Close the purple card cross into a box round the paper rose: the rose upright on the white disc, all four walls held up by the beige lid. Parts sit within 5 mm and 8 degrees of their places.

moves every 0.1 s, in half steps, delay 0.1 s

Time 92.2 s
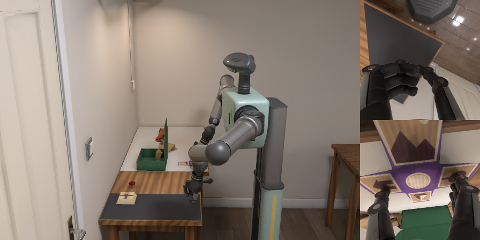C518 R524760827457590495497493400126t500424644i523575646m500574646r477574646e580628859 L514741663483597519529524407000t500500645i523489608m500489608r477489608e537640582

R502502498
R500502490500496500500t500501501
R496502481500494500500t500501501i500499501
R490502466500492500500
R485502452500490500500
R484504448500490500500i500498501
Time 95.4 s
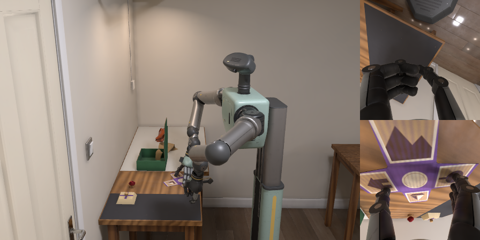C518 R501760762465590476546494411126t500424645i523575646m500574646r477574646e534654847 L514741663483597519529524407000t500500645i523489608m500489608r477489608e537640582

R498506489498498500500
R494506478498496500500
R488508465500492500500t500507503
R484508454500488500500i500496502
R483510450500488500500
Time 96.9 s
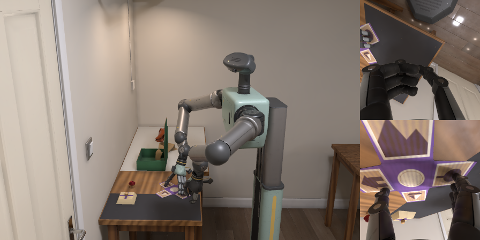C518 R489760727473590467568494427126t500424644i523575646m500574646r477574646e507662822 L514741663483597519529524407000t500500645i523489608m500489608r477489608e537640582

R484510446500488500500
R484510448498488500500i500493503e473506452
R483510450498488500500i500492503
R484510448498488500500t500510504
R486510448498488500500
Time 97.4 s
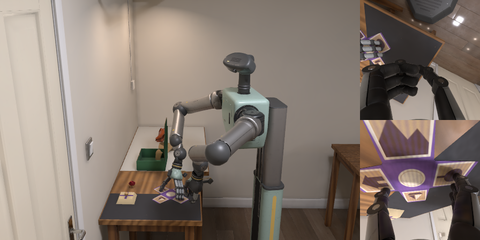C518 R484760713477590464576494435126t500424644i523575646m500574646r477574646e500663810 L514741663483597519529524407000t500500645i523489608m500489608r477489608e537640582

R484510448498488500500i500491503
R483510450498488500500
R483510450500488498500t500510504
R485510452500488498500i500491503
R487510461498492500500i500491503
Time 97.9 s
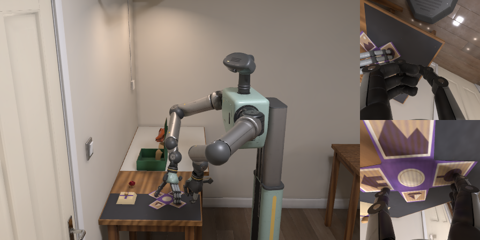C518 R480760700481591463582494443126t500424645i523575646m500574646r477574646e495664797 L514741663483597519529524407000t500500645i523489608m500489608r477489608e537640582

R491510474498494500500t500510504
R496510487
Rt500510504i500490503
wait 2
R502502502
R500492502e498492502
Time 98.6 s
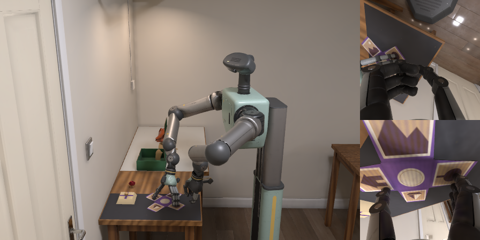C518 R479760697481591462583494444126t500425645i523574646m500574646r477574646e494664794 L514741663483597519529524407000t500500645i523489608m500489608r477489608e538640582

R494478509501500494500e492478498 L502500502500498500500
R486464518506500491500t500502501i500498501 L500500508500494500500
R467458536514498480500t500494497i500506498 L493508527501478496500
R449462551522498470500t500492497i500508498 L485516548502460492500
R438464559527500466500t500493497 L475526564502442488500
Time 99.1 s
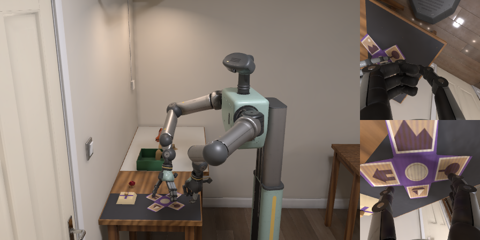C518 R473753702492595469582489444126t500430647i523569648m500574646r477574646e490655792 L512742667482597518541524412000t500500645i523489608m500489608r477489608e529642588

R440466560527500465500 L471528574504434489500
R454472548522500472500 L478522561504444491500e435520573
R472478531516500483500 L488514542503462494500
R489486514508500491500 L498506520500480498500
R499494504
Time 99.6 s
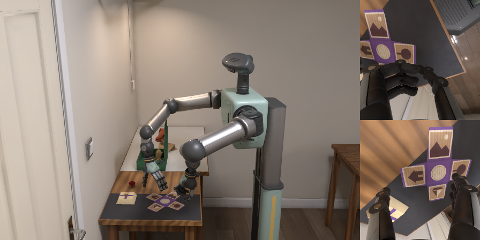C518 R461746715516598487579479442126t500425645i523574647m500574646r477574646e487647781 L506748682484598513578521441000t500500645i523489608m500489608r477489608e514647605

L502498500
hold
hold
hold
R502498502 L502500498
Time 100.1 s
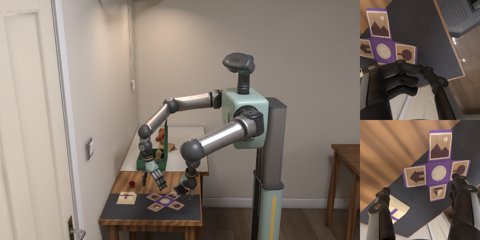C518 R461746715517598487578479442126t500425645i523574647m500574646r477574646e487647781 L506748682484598512579521442000t500500645i523489608m500489608r477489608e514647605

R502498502 L502500498
R502498502
L502500500
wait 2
Rt500506503i500497501m500497502r500496502
Rt500528509i500487505m500481507r500481507
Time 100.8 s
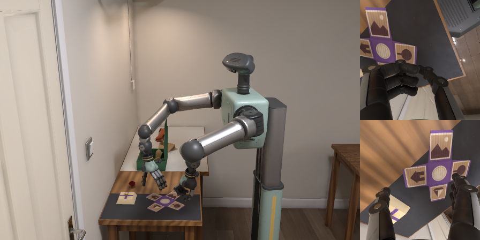C518 R461746715517598487578479442126t500425645i523574647m500574647r477574647e487647781 L506749681483598512579521442000t500500645i523489608m500489608r477489608e514648605

Rt500562509i500464510m500458510r500458510
Rt500590495i500442508m500447508r500447508
Rt500592479i500453505m500451503r500452503
Ri500471500
Rt500537480i500489499m500485499r500485499
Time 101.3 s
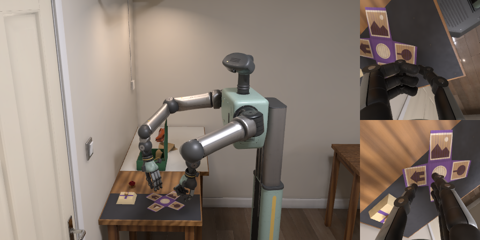C518 R461746715517598487578479442000t500515646i523519657m500525658r477516656e487647781 L506749681483598512579521442000t500500645i523489608m500489608r477489608e514648605

Rt500516490i500495499m500489498r500493498
Rt500508493i500487491m500478491r500493492
Rt500493500i500491475m500477475r500494476
Rt500483500i500494459m500483458r500501460
Rt500483500i500506461m500487456r500507464
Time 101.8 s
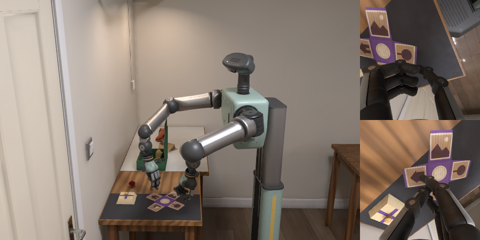C518 R461746715517598487578479442000t500517643i523502641m500526650r477501641e487647781 L506749681483598512579521442000t500500645i523489608m500489608r477489608e514648605

Rt500484502i500508479m500486464
Rt500492500r500506493
Rt500494500i500504497m500500495r500504497
Rt500497500r500502496
R499512504497500495500t500498501i500502497r500501497 L499510504
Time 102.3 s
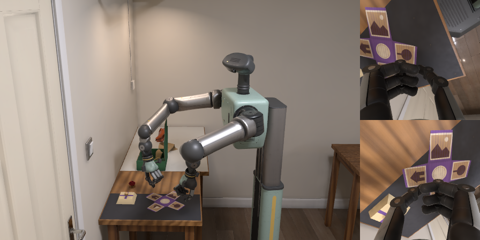C518 R461746715517598487578479442000t500500644i523510610m500513610r477511610e487647781 L506749681483598512579521442000t500500645i523489608m500489608r477489608e514648605

R494534509490500488500t500500501 L497528507
R492550511489500484500t500500501m500499499 L496542509
R493556507490500486500 L497548507
R498550502493500493500t500501500 L499546504
R502536502t500501500 L502532500
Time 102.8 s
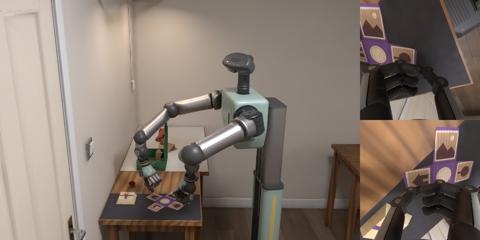C518 R459758717527594480575466444000t500499645i523511608m500512609r477511608e488656776 L505759683484598512579520442000t500500645i523489608m500489608r477489608e515655607

R504520503 L504520501
R504512501 L504512501
L502508502
R504506501t500499501
Lt500504502
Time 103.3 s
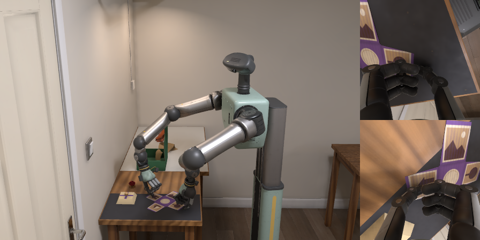C518 R459762717527594479575466444000t500502644i523511608m500512609r477511608e489658775 L505762683483598512578521442000t500497643i523489608m500489608r477489608e516657607

Rt500497502 Lt500505503
Rt500496503
Rt500495503 L497502504t500506503
L493502507t500506504
Rt500494503 L488500510t500507504
Rt500493504 L486498511e489494514
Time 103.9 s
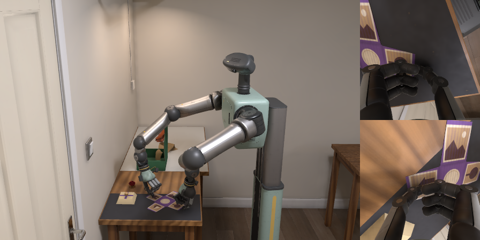C518 R459762717527594479575466444000t500503644i523511608m500512609r477511608e489658775 L505762684483598512578521442000t500498644i523489608m500489608r477489608e515657608

L486490511e488488512
Rt500492504 L490480508t500505503e491486506
L493472507e493484503
Rt500491504 L493466507t500499500e491478502
L490464508
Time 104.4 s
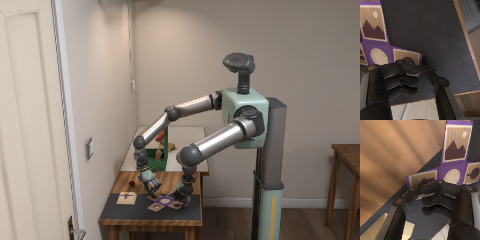C518 R459762717527594479575466444000t500502644i523511608m500512609r477511608e489658775 L501757686484598512578521442000t500507649i523489608m500489608r477489608e512653610

Rt500491505 L486464511t500495498
Rt500491505 L480464517502500502500t500494497
Rt500491505 L476468520505500507500t500493497
Rt500491504 L472472521510500512500t500492496
Rt500491504 L469476523513500517500t500492497
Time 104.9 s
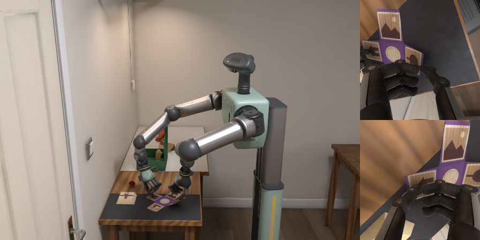C518 R459761717527594479575466444000t500500645i523511608m500512609r477511608e489657775 L498748689481597514578524442001t500508649i523489608m500489608r477489608e511648610

L467484524514500521500t500491496
L464496526514500521500t500491496
L469516525513500519500
L474536519513500517500e519534485
L482540517515500519500t500501501
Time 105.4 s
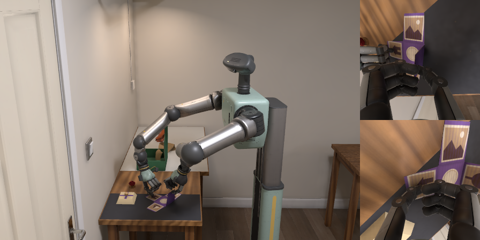C518 R459761717527594479575466444000t500501645i523511608m500512609r477511608e489657775 L488749696464589527571545446000t500496643i523489608m500489608r477489608e515654606

L485530513516500521500t500504502
L486522510516500523500
L486518510518500524500t500504502
Rt500491504 L488516508515500519500t500503501
L489516506510500514500t500503501
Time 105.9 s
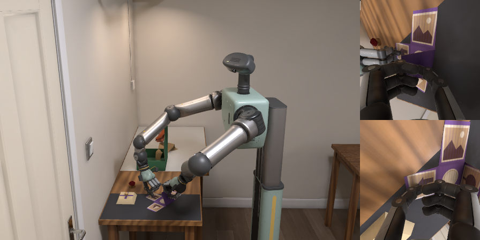C518 R459761717527594479575466444000t500500645i523511608m500512609r477511608e489657775 L484755700448576539561565454000t500500645i523489608m500489608r477489608e523664601

L491518506
Rt500491504 L495520505503500505500
L497520506
L499518504502500502500
R506504501 L497514504502500502500e496508509
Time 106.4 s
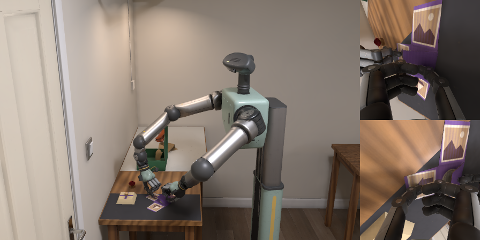C518 R459761717527594479575466444000t500500645i523511608m500512609r477511608e489657775 L481760701445573541558569456000t500501645i523489608m500489608r477489608e525669602

R504496503502500502500 L499514504e494506511
R489492512505500507500 L499512504t500501501
R466492528511500514500
R461498533511500514500 L500508502
R473510523508500510500t500498501 Lt500505503
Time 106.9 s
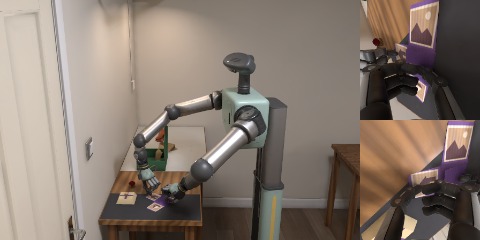C518 R453760721520597485578475442000t500494648i523511608m500512609r477511608e488655776 L481762701445572541558569457000t500497644i523489608m500489608r477489608e524669603

R492516511505500507500t500499501 Lt500506503
R509512498t500500501 Lt500507503
R516506491t500498501 Lt500507503
R518498489 Lt500508503
R518488489t500499500 Lt500509503
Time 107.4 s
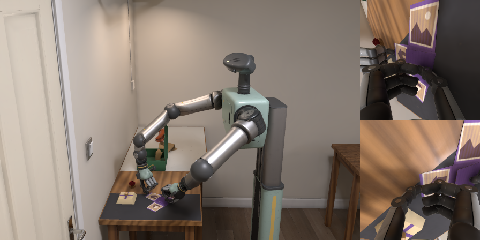C518 R453761722516598487578480441000t500497646i523511608m500512609r477511608e488655776 L481761701445572541558569457000t500497644i523489608m500489608r477489608e524669603

R516478491t500502499
R514470492t500504498 Lt500509504
R516466491e493478503 Lt500510504
R519468487t500506497
R521470486t500508497 Lt500510504
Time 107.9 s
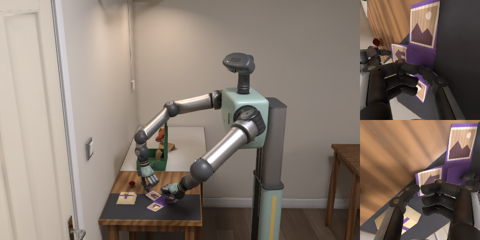C518 R455754720516598488579480441004t500490649i523511608m500512609r477511608e487650779 L481761701445572541558569457000t500498644i523489608m500489608r477489608e524669603

R523474484499500496500t500510496
R526478483495500493500t500512495 Lt500510504
R530480479492498490500t500514495
R533484478489498486500t500515494 Lt500510503
R533490476487500481500t500517493
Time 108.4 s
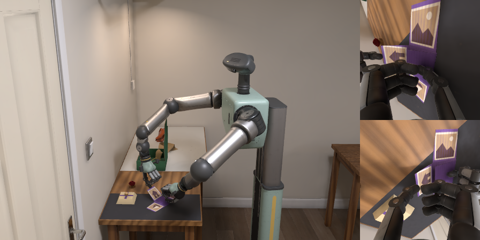C518 R459746717519597485578476442001t500492648i523511608m500512609r477511608e487647782 L481761701445572541558569457000t500499645i523489608m500489608r477489608e524669603

R535496476489500482500 Lt500510503
R533502478489498484500t500508497 L500508500502500502500
R528504481487500483500 L502504498
R525516485485500481500 L507498497505500505500
R518534489483500480500t500494503 L512490492508500510500
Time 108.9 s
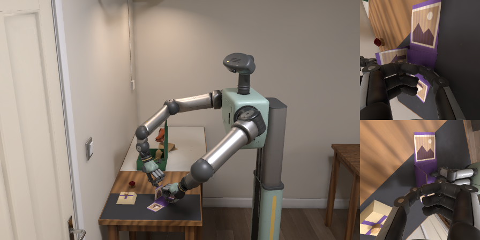C518 R467746711534590474572457446000t500509640i523511608m500512609r477511608e488652780 L481761701444571542557570458000t500502645i523489608m500489608r477489608e525669602

R509532498492500490500t500491504 L521486486506500511500t500507503e537518475
R492510509508500510500 L526482481t500505502e540514471
R478496518520500524500t500494503 L533486478t500504501e532502474
R468498526521500530500 L535494478t500496499e523498478
R468508528519500528500 L532504480500500498500t500492497e518498483
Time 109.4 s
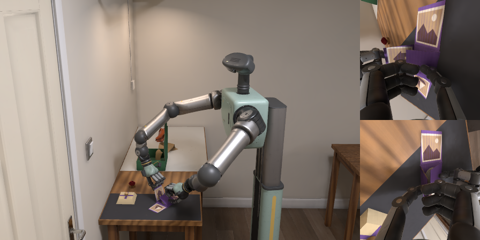C518 R463751714527594480576466444000t500501645i523511608m500512609r477511608e488652780 L488757696440566545553575460003t500509648i523489608m500489608r477489608e534671595

R475518522516500521500 L528508483499500496500t500491497e519500485
R486516511510500514500 L520506490496500497500e518504489
hold
R502500502 L504500499
hold
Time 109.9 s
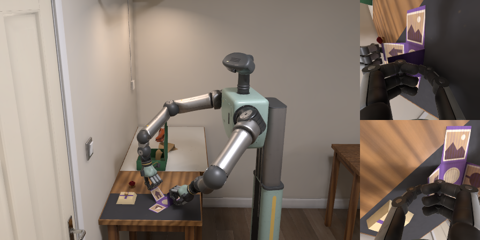C518 R459754717517598488578479442000t500500645i523511608m500512609r477511608e487651779 L492759693441568544555573459000t500501645i523489608m500489608r477489608e537672592

hold
hold
hold
R504498499 L504504499498502498500
R507500497 L507508495497502495500
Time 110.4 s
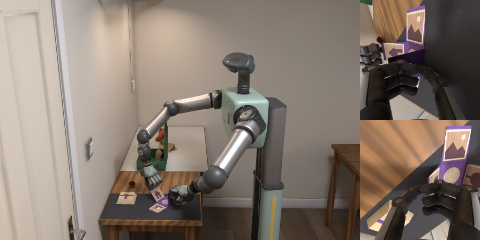C518 R459754717517598487578479442000t500500645i523511608m500512609r477511608e487651779 L493759693442569544555572459000t500501645i523489608m500489608r477489608e537671592

R511502496500502500500 L505510495495502495500
R513500494 L500510498497500495500
R516490491497502495500 L495506505499500496500
R520482490494500491500 L494502509
R523480488490500486500 L497500507
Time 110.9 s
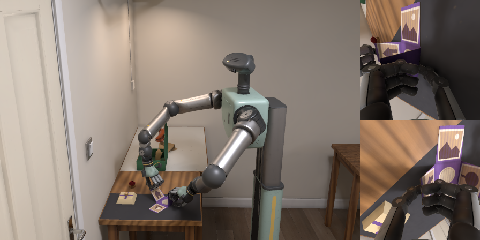C518 R463752714520597485577475441000t500500645i523511608m500512609r477511608e488651780 L492761692445572542557569457000t500500645i523489608m500489608r477489608e536671593

R525482485487500483500 L499500504
R528492481485500481500
R530500481484500479500
R528506481482500478500
R526510483484500479500
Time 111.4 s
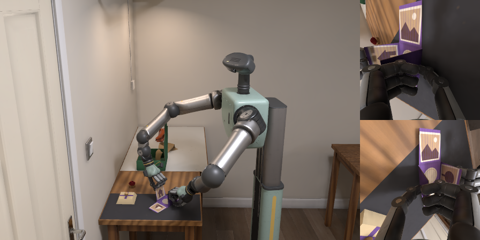C518 R470751709537589472570454446000t500500645i523511608m500512609r477511608e488655780 L492761693445572542557569457000t500500645i523489608m500489608r477489608e535671593

R525512487489500486500
R523510486495500493500
R523508488
R521508488498500500500t500501499
R518512489
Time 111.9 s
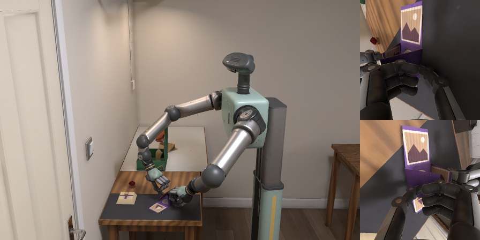C518 R476754704543584467567445449000t500500645i523511608m500512609r477511608e490659778 L492761693445572542557569457000t500500645i523489608m500489608r477489608e535671593

R516514491
R516516491
R514518492 L502500500500500502500
R511518494 L504498499501500504500
R509518496 L507496497
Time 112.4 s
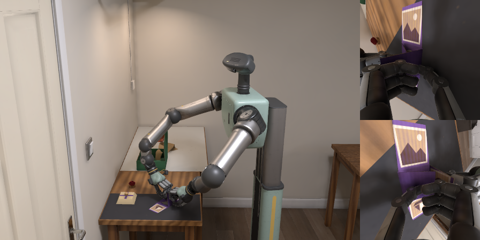C518 R479759702544584467567445449000t500501644i523511608m500512609r477511608e491663776 L492761692444571543556570457000t500500645i523489608m500489608r477489608e536671593

R506514499t500499501 L507496497504500503500
R504510501 L506496499504500503500
R504506501
Rt500497502 L502498502500500502500
Rt500496502
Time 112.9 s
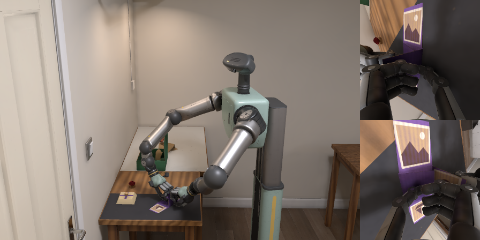C518 R479761701543584467567445449000t500503643i523511608m500512609r477511608e491664776 L493761692443570544555572458000t500500645i523489608m500489608r477489608e537672592

Rt500495503
Rt500494503
hold
Rt500493504
Rt500492504
hold
Rt500491504
hold
Rt500491505
Rt500490505
hold
R504500503t500490505
R499492504t500489505
R497484507
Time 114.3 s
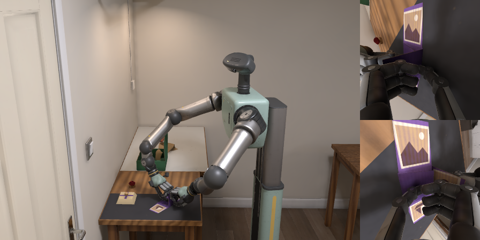C518 R480760701543584467567445450000t500501645i523511608m500512609r477511608e491664776 L493761692443569544555572458000t500500645i523489608m500489608r477489608e537672592

R492478511
R489474512t500498501
R489476512t500505498
R487480514t500507497
R483484515 L502498500
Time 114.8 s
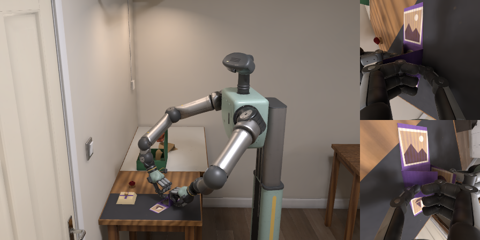C518 R476755704543584467567445449000t500495648i523511608m500512609r477511608e490660778 L493761692443569544555572458000t500500645i523489608m500489608r477489608e537672592

R480486517t500504498 L504496499498500498500
R478492518 L511488494492500488500
R478494520502500500500 L520478490485500481500e474456495
R477492522504500503500 L525468487482502476500e459440502
R477490522503500505500 L525464485479502472500e449436512
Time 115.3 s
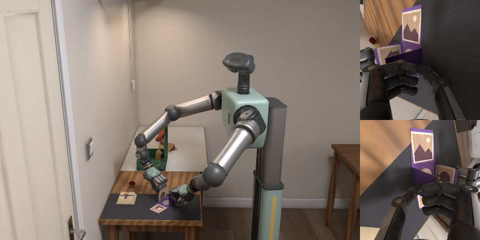C518 R469752709543585468567447449000t500499646i523511608m500512609r477511608e489657777 L496757690452579538563561451000t500500645i523489608m500489608r477489608e533664591

R475488524506500509500 L517462475477510473500e452436515
R470486527511502514500 L506466460478526477500e466430506
R475486536513510517500 L493476450481542482500e487436491
R489490549513526515500 L476484442486556487500
R507496558512544512500 L459492447493564493500
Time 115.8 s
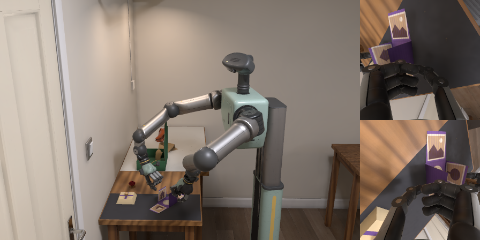C518 R462749717532591473569459440000t500499646i523511608m500512609r477511608e489653786 L497750680474592531557540428000t500500645i523489608m500489608r477489608e528647590

R526498566509558508500e534508621 L445496457496568497500
R542498565505564505500 L439498470496566499500
R556498558505566505500 L434498483498566500500e449476545
R568498548507566503500 L432498495498568500500e433476564
R576498531508566502500 L431498509498566500500e427480582
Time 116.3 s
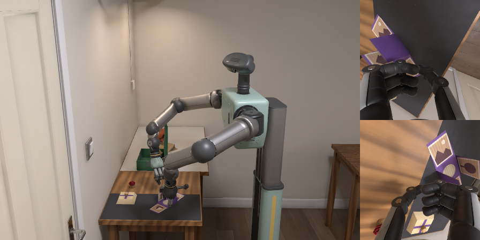C518 R472749733508595470527468409000t500499646i523511608m500512609r477511608e502656818 L481749671499593537502537407000t500500645i523489608m500489608r477489608e520639597

R581500516508566500500 L435500522498566500500
R584498498508566500500 L440498537498566502500
R583498483509566498500 L454500538498558502500
R577498470507566497500 L469498533498544502500
R568498464507560497500e472524444 L482498521498528502500
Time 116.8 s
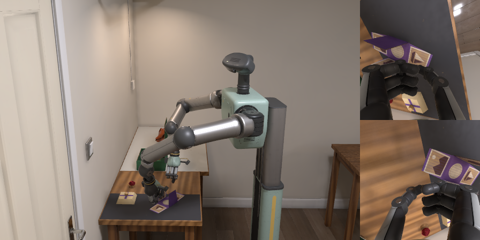C518 R495749733491597478461476411000t500499646i523511608m500512609r477511608e506663820 L465749680520594529447535423000t500500645i523489608m500489608r477489608e503637624

R549498469507546497500e467510441 L495498507500512502500
R531498477504528499500e472498454
R514498489502512500500
hold
R502500502
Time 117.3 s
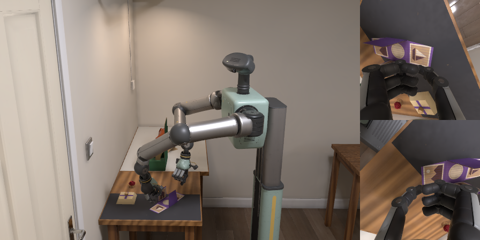C518 R502749728487598483441479422000t500499646i523511608m500512609r477511608e500664811 L464749680521594528443535426000t500500645i523489608m500489608r477489608e502636626

hold
hold
hold
R503498496 L503500496
L505500497
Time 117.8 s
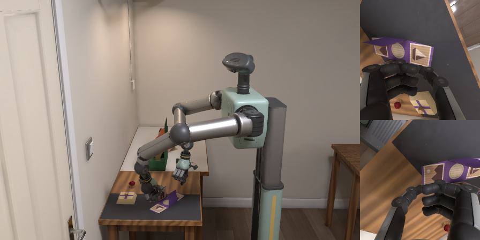C518 R502749728487598483441479422000t500499646i523511608m500512609r477511608e500664810 L464749680521594527443534425000t500500645i523489608m500489608r477489608e502636626

hold
hold
R505516497 L512514502
R505534493 L522532504
R505544493 L520544504
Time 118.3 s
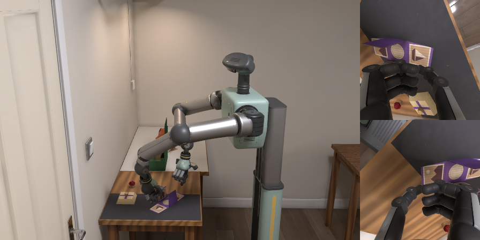C518 R503753727487598484441479422000t500499646i523511608m500512609r477511608e501666810 L466753681521594527443534425000t500500645i523489608m500489608r477489608e503639626

R503544496 L514546503500502500500
R502536498 L508538502
R502524500 L504526501
R502514500 L502516500
R502508500 L504510499e501518504
